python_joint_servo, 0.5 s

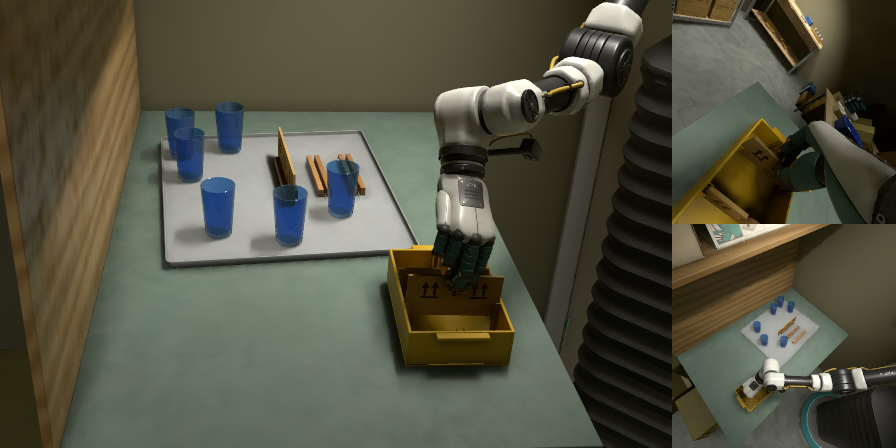R joints 49 -4 49 21 -64 -54, 681 -133 91, 17 -9 -98, 66 75 4, 0, tips 15 39 125, 23 55 125, 6 53 125, -10 43 56, -22 42 51. Torso joints 454. Base. Camera 1599 365 756, -69 -53 -50, -63 77 4
arm.servo_j([0.855, -0.066, 0.864, 0.360, -1.125, -0.936])
arm.gripper.move(0.000)
arm.move_thumb(0.015, 0.039, 0.125)
arm.move_index(0.023, 0.055, 0.125)
arm.move_middle(0.006, 0.053, 0.125)
arm.move_ring(-0.010, 0.043, 0.056)
arm.move_little(-0.022, 0.042, 0.051)
torso.move(0.454)
base.move(0.000, 0.000, 0.000)

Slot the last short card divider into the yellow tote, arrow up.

arm.servo_j([0.872, -0.063, 0.742, 0.383, -1.028, -0.980])
arm.move_thumb(0.014, 0.047, 0.122)
arm.move_index(0.023, 0.051, 0.124)
arm.move_middle(0.006, 0.048, 0.122)
arm.move_ring(-0.011, 0.042, 0.056)
arm.move_little(-0.021, 0.042, 0.052)
